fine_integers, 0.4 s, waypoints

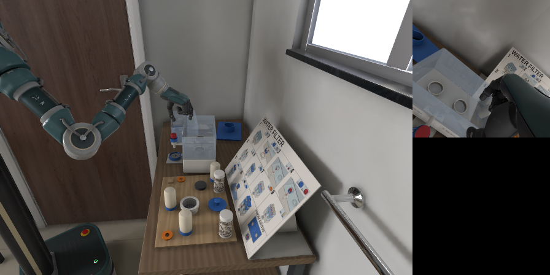R 581 -294 239, 8 -3 -100, 84 -53 8, 34, tips 15 13 124, 15 80 126, 6 44 74, -10 41 65, -22 39 58. Base. Camera 138 -1043 628, 53 70 -49, 80 -60 0
58067,-29374,23860,26947,14879,848,3355,1528,1343,12429,1533,8043,12569,627,4352,7378,-985,4072,6529,-2156,3947,5847,0,0,0

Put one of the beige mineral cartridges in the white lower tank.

58959,-42953,19399,27730,14347,337,3373,1536,1352,12428,1535,8072,12570,658,4384,7379,-985,4078,6635,-2151,3950,5836,9,-4,-3
